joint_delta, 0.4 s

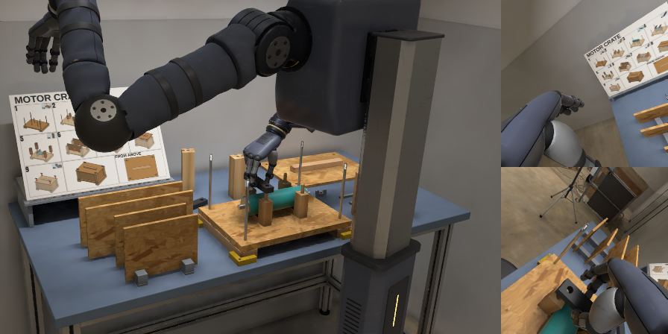R joints 56 46 -101 122 53 -36 -5, 302 -41 162, 0 4 -100, 4 100 4, 35, tips 15 24 124, 23 90 128, 5 58 125, -10 43 56, -22 42 51. L joints 12 66 27 119 71 -100 17, 427 446 495, 0 0 -100, -100 0 0, 96, tips 15 12 123, 21 -106 124, 4 -106 125, -13 -107 122, -28 -104 102. Torso joints 848. Base. Camera -689 988 737, 66 -66 -35, -69 -72 4

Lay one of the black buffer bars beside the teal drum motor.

R495498498493497505497485t497516496i500500500m500485492r500499500l500500500 B500500500
